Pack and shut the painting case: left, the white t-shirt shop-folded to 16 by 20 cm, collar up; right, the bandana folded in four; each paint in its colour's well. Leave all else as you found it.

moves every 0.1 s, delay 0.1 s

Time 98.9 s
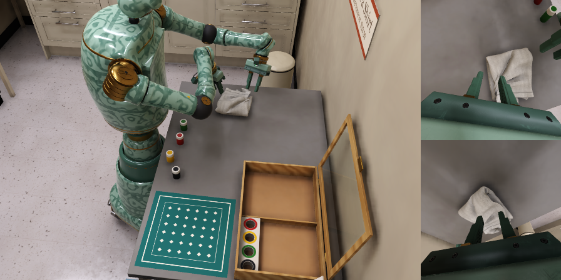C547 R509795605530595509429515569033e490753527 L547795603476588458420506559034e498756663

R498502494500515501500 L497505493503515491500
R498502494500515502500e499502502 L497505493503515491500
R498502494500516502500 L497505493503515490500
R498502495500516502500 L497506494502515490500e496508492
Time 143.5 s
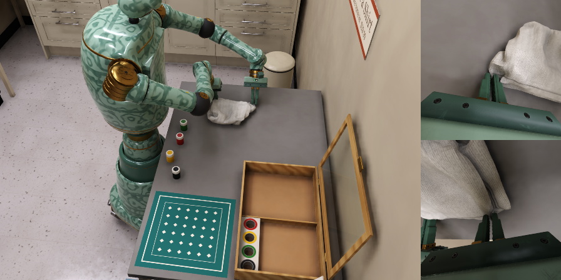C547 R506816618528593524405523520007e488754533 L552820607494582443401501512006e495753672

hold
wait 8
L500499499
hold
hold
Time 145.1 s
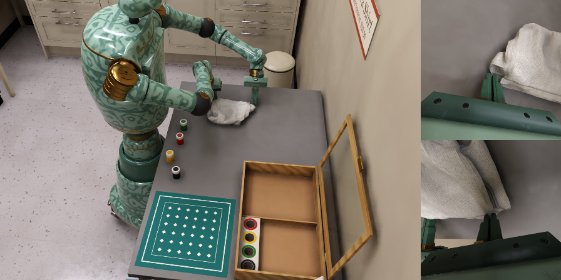C547 R506815618528593524405523520002e488754532 L552819607494582443401501512002e495753672

R498478492503499499500 L500476495
R497474489503498500500 L500472492501500499500
R498471485504498500500 L500469489501500498500
R497471482504498499500 L499469486501500498500
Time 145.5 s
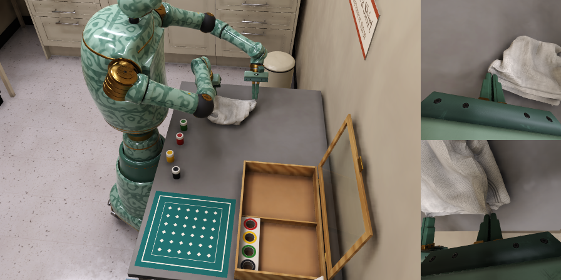C547 R505805614528591529405523518002e491750526 L552808604495583444401502512002e496748675

R496472480504498499500 L499469483502500497500
R496473478504498499500 L499471479502500497500
R496475475504499500500 L498473475501500497500
R496479472504499500500 L498476472501500497500
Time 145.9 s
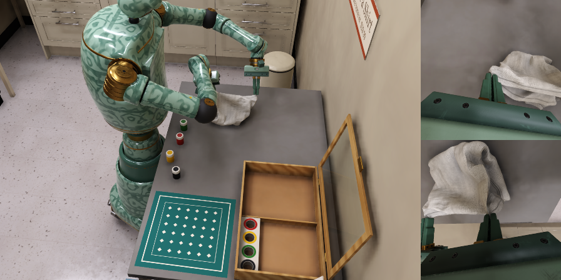C547 R503793605529589536404524517002e494745514 L552796596499584446401506512002e499742675

R496483471504498499500 L498479472502500497500
R495486471504498499500 L498483471502500496500
R495489471504498500500 L498487469502500496500
R495492469504498500500 L498491468502500497500
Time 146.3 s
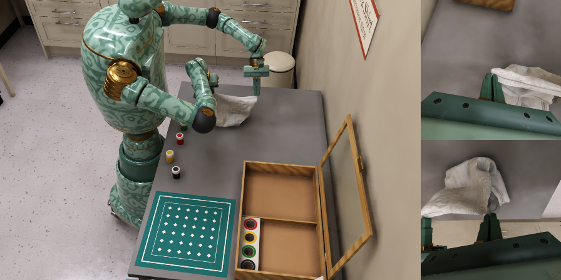C547 R502785592529586543404524517002e493743498 L551787584503586449401511512002e503739670

R496494468504498500500 L498492467501500497500
R496495470504499500500 L498494470501500496500
R496497474503499501500 L498495474501499497500
R496498481502499501500 L498497480501499498500e507495485
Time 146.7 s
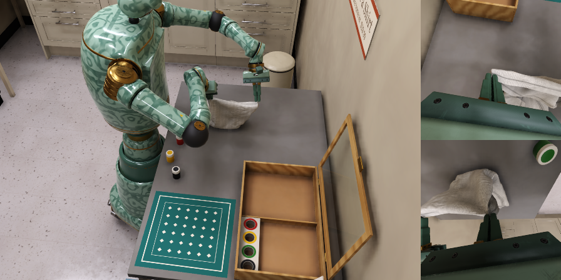C547 R500783578528583548404523516002e486742481 L550784570508587451402516513002e508738660

R497499487501499500500 L498499486501500498500
R499500494 L499499493
hold
hold
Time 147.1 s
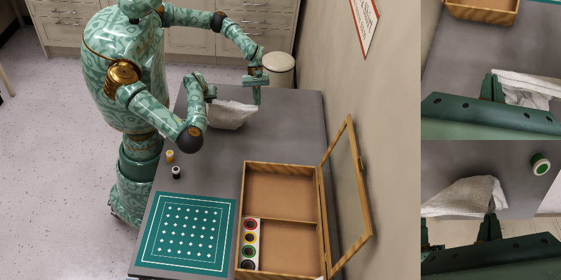C547 R499783573527582550404523515002e481742473 L550784565509587452402517512002e510736655

L500500501
hold
hold
hold
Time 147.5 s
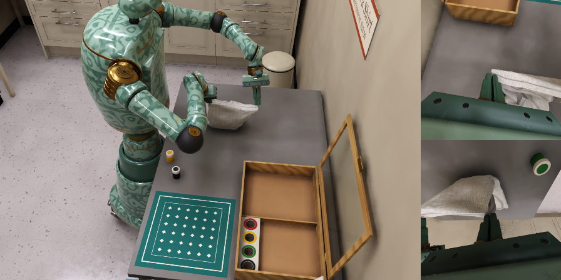C547 R499783574527582550404523515002e482742473 L550784565509587452402517512002e510736655

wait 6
R499500496501500500500 L499501496
R498502491502499500500 L499502491501500499500
R498504485503499500500 L499504485501500497500
R498506481504499500500 L499506480501499496500
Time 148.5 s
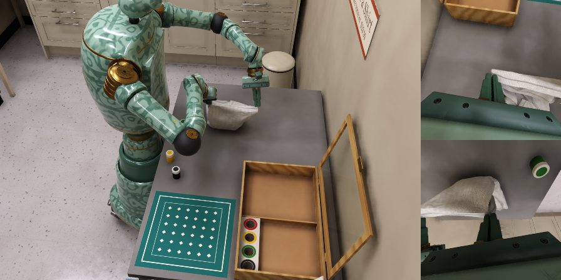C547 R499784571527582551404522515002e480742471 L550785562510587452402518512002e510737654

R497508477505499501500 L498509476502499495500
R496510474506498501500 L498511474502499495500
R496512474506498500500 L498513474502499495500
R497513475506498500500 L498514475502499494500
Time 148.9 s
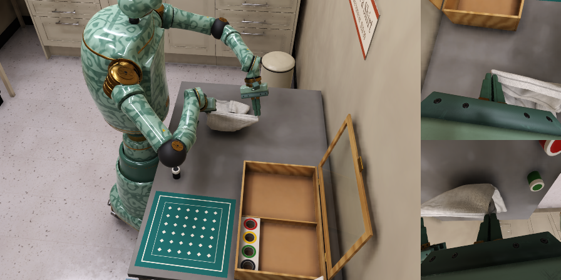C547 R498788560525578558403521514002e468743459 L549789552516588455404524512002e511738645

R497514476505499501500 L498515476502499494500
R497515476504499500500 L498516476501499495500
R497518477504499500500 L498518477501499496500
R497520478504499500500 L498520478502499496500
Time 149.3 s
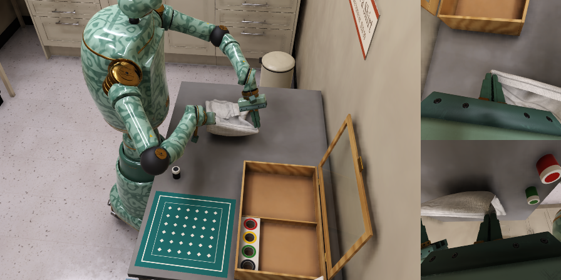C547 R497795550523573564403520513002e455741450 L548797541523587457406531511002e510742634

R497520480504499500500 L499520480502499496500
R497522481504498500500 L498522481501499497500
R497523482503499500500 L498523482500500497500
R498523483503499500500 L498523484
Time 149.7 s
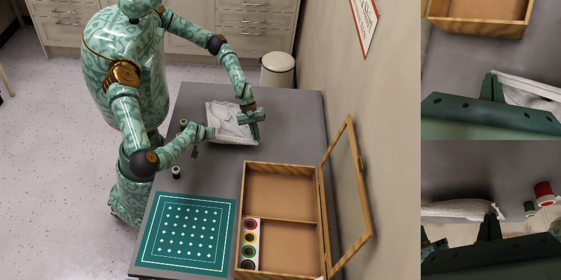C547 R496804541522569569402518512002e446740447 L548806532528587460407535511002e508746623

R498521486503499500500 L498520487500500498500
R498519489503500500500 L498518489499500498500
R499514493502500500500 L499514493
R499509495 L499510496
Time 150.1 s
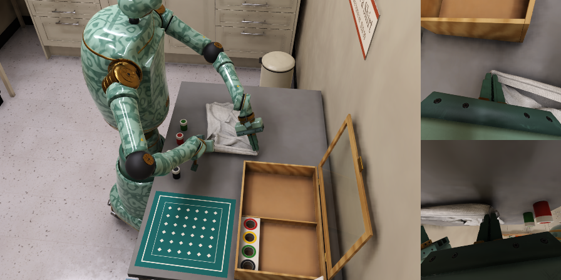C547 R495813535521566572402517513002e443741446 L547815527530586459408537511002e503750615

R500504498 L499504498
Re502498500
R499500500
hold
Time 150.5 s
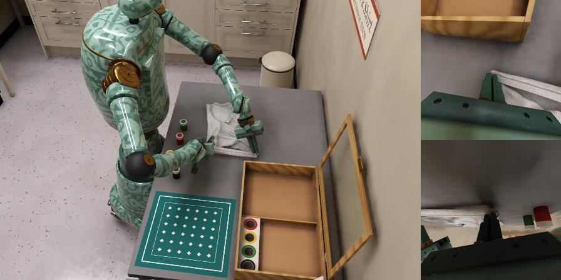C547 R495815534521566572402517512002e443742446 L547817526530586459408537511002e502751613

L500500500
hold
hold
R500499501501499500500
hold
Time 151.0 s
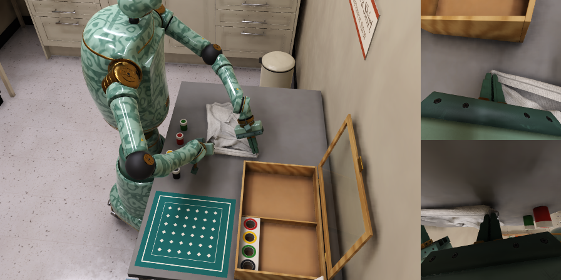C547 R495815534521566572402517512002e443741446 L547817526530586459408537511002e502751613

R499500500500500500500
hold
hold
R500499501500500500512
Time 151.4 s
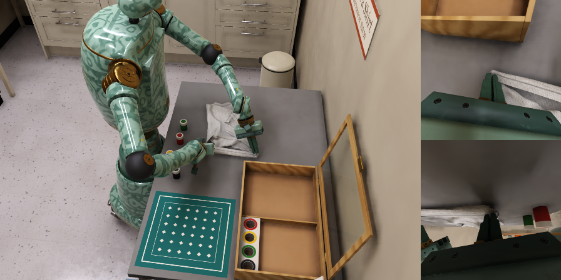C547 R495815534520566573402517512002e443741446 L547817526530586459408537511002e502751613

hold
R500500500500500500510
R500500499
R499499498
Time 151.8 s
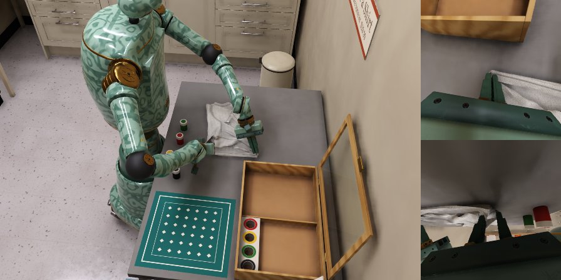C547 R495815534520566573402517512024e443741446 L547817526530586459408537511002e502751613

R498498494
R496496489
R495490485497500500500
R495484484494500501500
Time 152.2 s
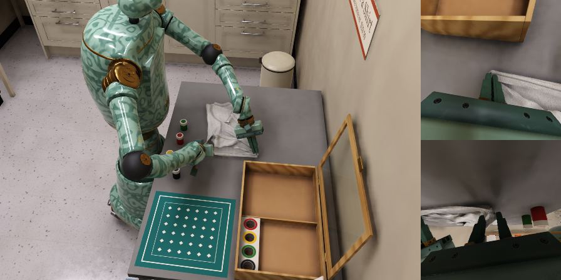C547 R494814531521566572402517512024e441740445 L547817526530586459408537511002e502751613

R498478488492499501500
R500474492490499501500
R503473499488500502500
R506474506487500502500
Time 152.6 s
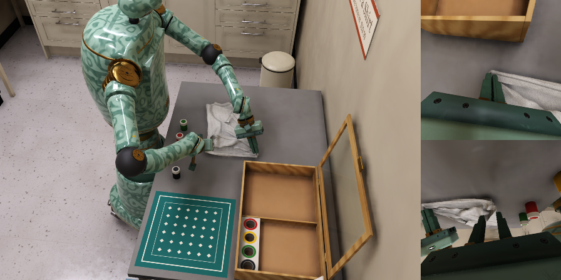C547 R494804526519576563402517509024e438732442 L547817526530586459408537511002e502751613

R507479509488500502500
R506486508490500501500
R503493505494500501500
hold
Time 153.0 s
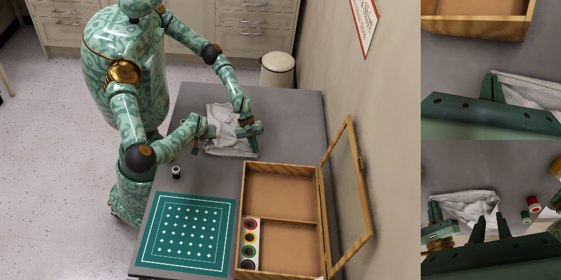C547 R496796529518585549402517507024e445730443 L547817526530586459408537511002e502751613

R500499501
hold
hold
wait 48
R499500501499502501500
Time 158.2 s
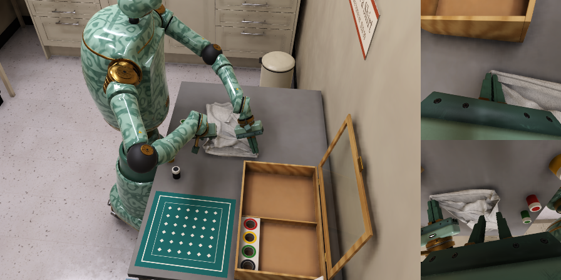C547 R497796529518586549402516507024e447730444 L547817526530586459408537511002e502751613

R499500503497505503500
R499501506495509506500
R499503507493513508500
R498505508492514509500e526501512
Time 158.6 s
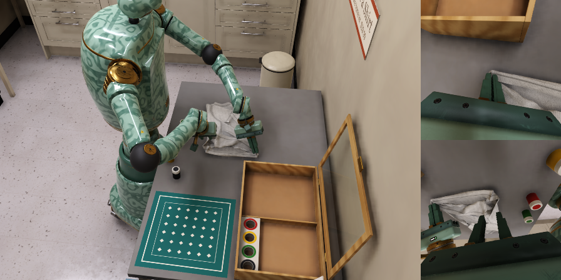C547 R496796530517588544402512514024e450731445 L547817526530586459408537511002e502751613

R498506508492514509497
R499507508492515509500
R499509508492515510500
R500512507492515510500
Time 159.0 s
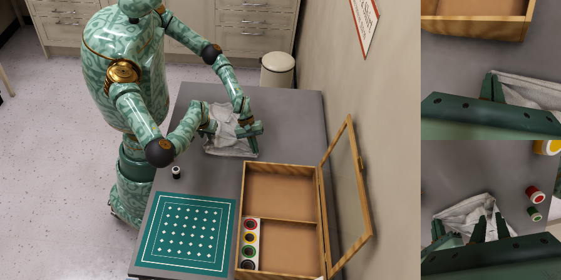C547 R496799534513594530406502535021e461732451 L547817526530586459408537511002e502751613

R500514507492514509500
R500517507492513508500
R500520507493511507500
R500523506496507504500
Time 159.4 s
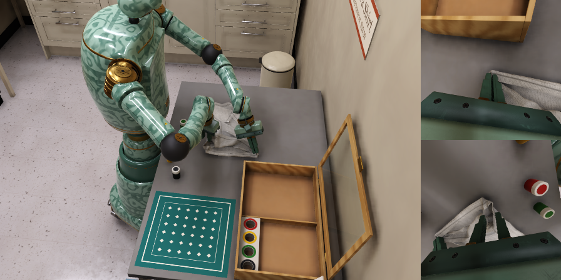C547 R496805537505598517416494554021e472735460 L547817526530586459408537511002e502751613

R500522504
R499513501
R499504500
hold
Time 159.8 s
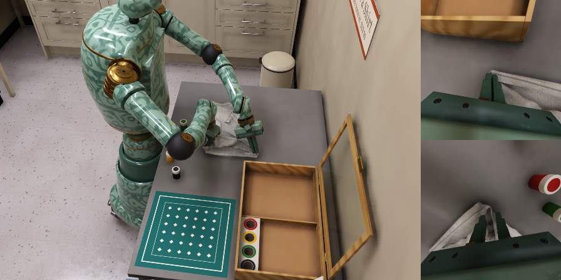C547 R496814539502599514420493559021e474739464 L547817526530586459408537511002e502751613

hold
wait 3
R499501501500500500489
R499502501500500500479
R498501501
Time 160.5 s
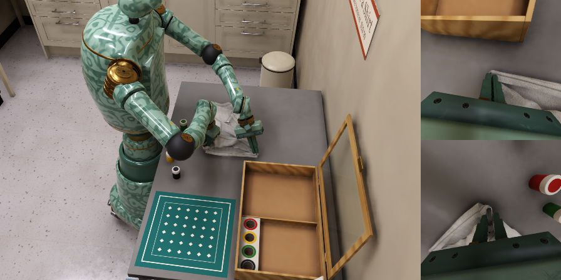C547 R496814539502599514420493559002e474740464 L547817526530586459408537511002e502751613

R498500501
R499500501
hold
hold
R498498500501499500500 L500496501
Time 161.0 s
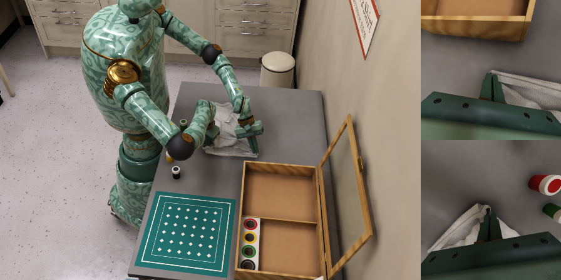C547 R496815539502599514420493559002e474740464 L547817526530586459408537511002e502751613

R497496500501497499500 L500493501
R495492501501495499500 L501488502499500501500
R494489501502494499500 L501484502
R493487501502492499500 L501481504500501501500
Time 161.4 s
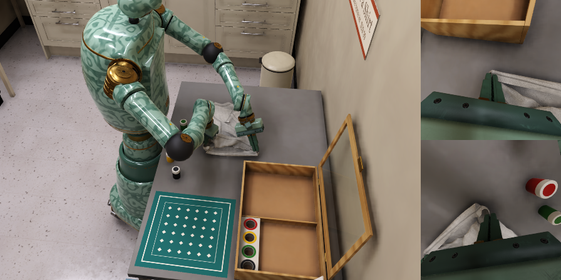C547 R494812540502599515417493555002e474739463 L547813526529586458408537511002e503750614

R492485501502491498500 L501480505500501502500
R492484501502491498500 L501479505499500502500e509488510
R491483502503491499500 L501480506499500501500
R491482502503491499500 L501480507
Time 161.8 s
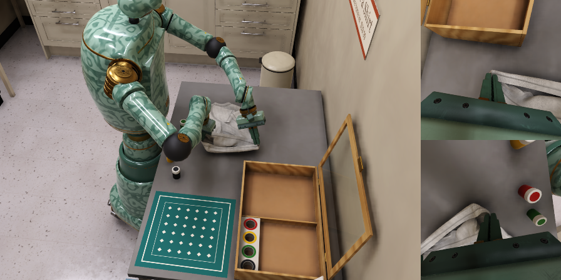C547 R491806540503598519410494543002e472736461 L548805529527586457407535511002e506746618

R491481502503492498500 L501479507500500501500
R491481503503492498500 L502480508500500502500
R491480506503491497500 L502481508
R491479509504491497500 L502480509499501501500
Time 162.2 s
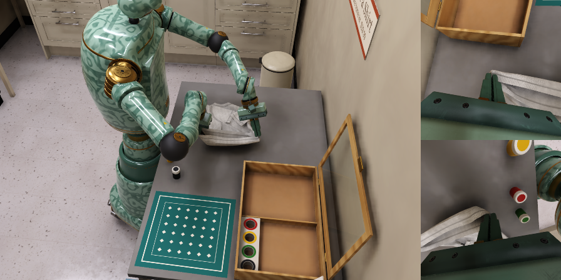C547 R487798541503597524405496531002e470733458 L549796532525587457406533511002e509742623

R492478510504492498500 L501481510
R493479510503493498500 L502483510500500501500
R493481510503494498500 L502485508500500501500
R495485508502495499500 L501489506
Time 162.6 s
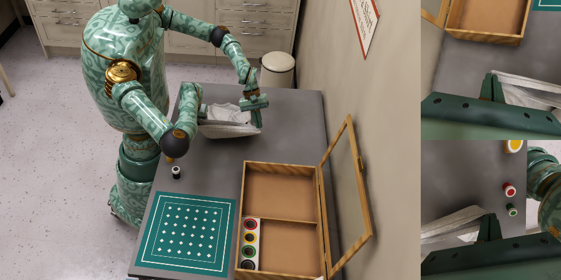C547 R484788545504596529402498520002e471729457 L549788536524587456406532512002e511738628

R496490505502496499500 L501492505
R498495503 L500496503
hold
hold
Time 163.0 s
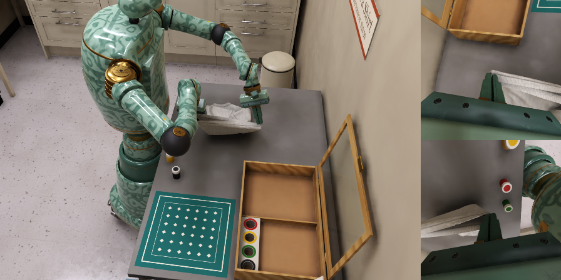C547 R483785547504595531401499515002e472727458 L550786538523587456406531512002e512737630

hold
L500499500
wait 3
R498502498 L499502498499500500500
R498505496499500500500 L498505496
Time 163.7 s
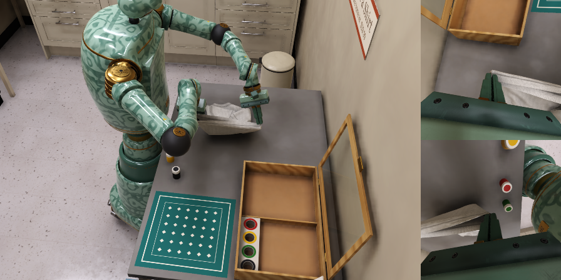C547 R483785547504595531401499515002e472727458 L550786537523587456406531512002e512737630

R498508493 L498508493499500500500
R497511491499500500500 L498511490499500500500
R496515489498500501500 L497514488498500499500
R496517487 L496516487498500499500
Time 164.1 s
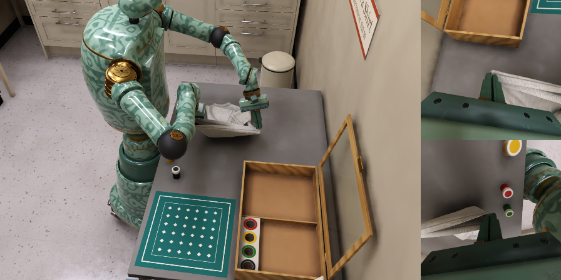C547 R482789544504595530401499515002e469729456 L549790534523586455406531512002e511739627

R496518487498500500500 L497518488498500499500
R496518488498500500500 L496518487
R496518488498500500500 L496517488498501499500
R496519488498500500500 L496518488498501499500
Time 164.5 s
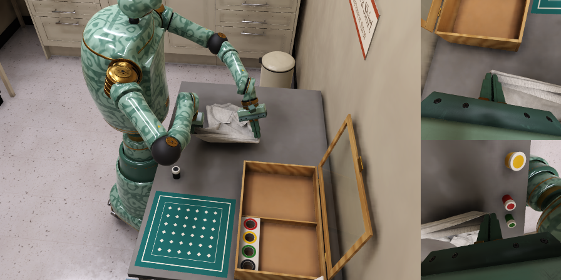C547 R480797538503596527401499516002e464733453 L547798528523585453406532511002e508744622

R496519489498500500500 L497518489498500500500
R496519489498500500500 L497518489498500500500
R497519489498500500500 L497518489498500499500
R497519489 L497519490498500499500
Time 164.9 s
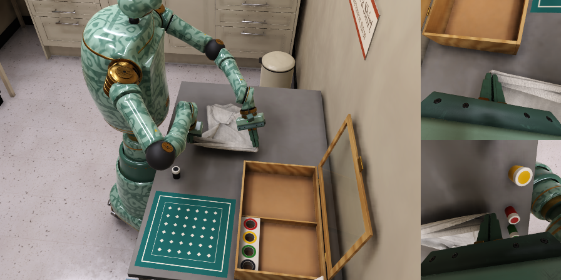C547 R479806533503597524401499516002e459736451 L546806523523583450406532511002e505748617

R496520490498500501500 L497519490498501499500
R496520490 L497519490
R498517492499500500500 L497518491499500499500
R498515493499500500500 L497515493498500499500
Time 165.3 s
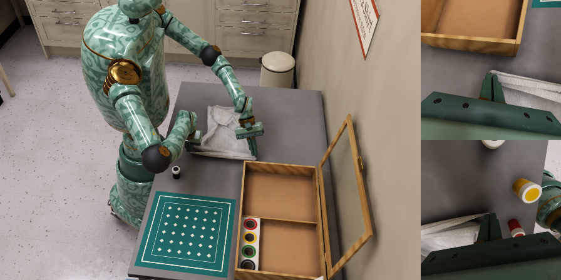C547 R478815529502598522401498516002e456739450 L545815519523582448406533511002e501752611

R498511495 L498510496
R498507497499500500500 L499507497
R499503498 L500504499
hold
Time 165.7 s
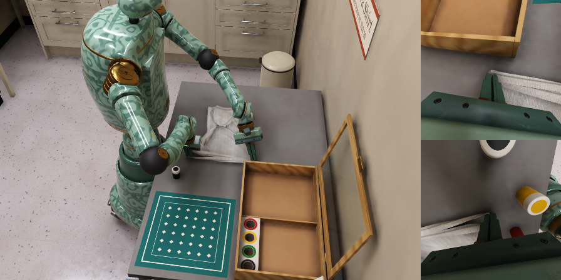C547 R477819527502598521401499516002e454741450 L544819517524581446407534511002e498754608

hold
hold
R501500500500499500510 L499502500500500500510
L499503500
R501500499500500500500 L499503499
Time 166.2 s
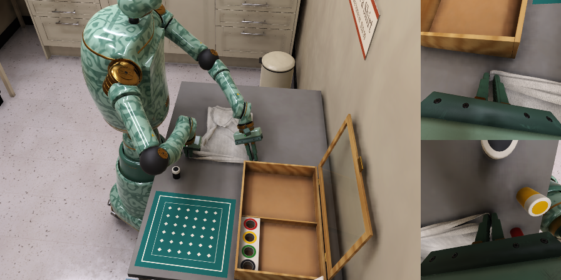C547 R478820526502598520401499515012e454741450 L544819517524581446407535511011e498754607

R500499497 L498502497
R500496495 L498500495
R499493493 L498497493
R499489492 L499491493
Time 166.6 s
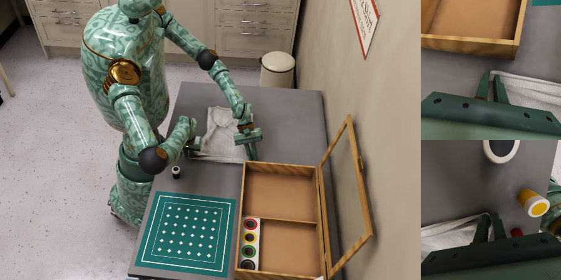C547 R478819525502598520401499515012e453740449 L544819515524581446407534511012e497754606

R499485493500500500504 L500484494501500500504
R499479494 L500478497502500500500
R500474495500500500506 L500473500504499500507e510483502
R501470497 L501469505506498500500
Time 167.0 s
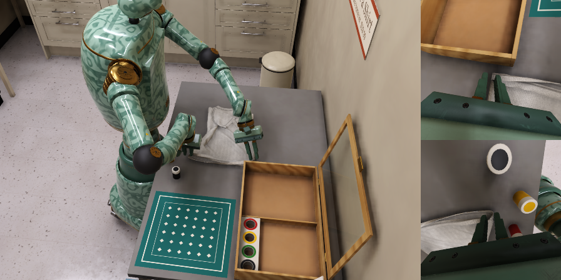C547 R477811522502598520401499516022e450735446 L544812513524582448407534511022e499751605

R502467499500500500504 L501467509506498500504
R502468501 L502467514
R503471502 L502470517501500500500
R503478503 L502478516
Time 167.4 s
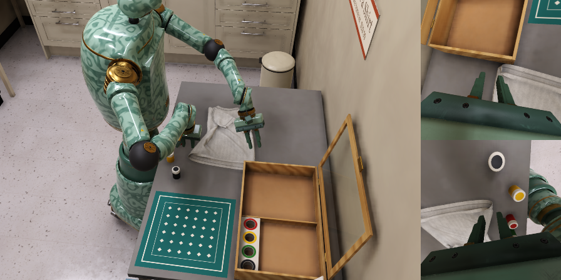C547 R478797521502598521401499516026e448728444 L544798518525585454407534511026e504744609

R503486503 L501485512
R501494501 L500492506
hold
hold
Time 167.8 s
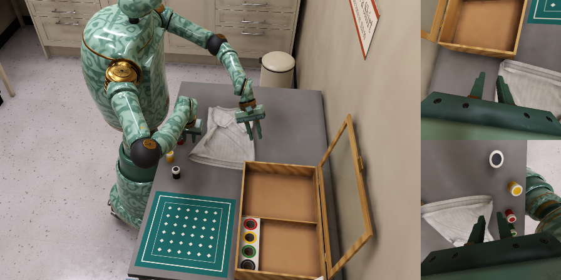C547 R479792522502598520401499516026e450726444 L545792522525585454407534512026e508741616

L500500500
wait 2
L498499503500498501500
R499501501 L498499505501496502500
R499502502499501500500 L497499508502494503500
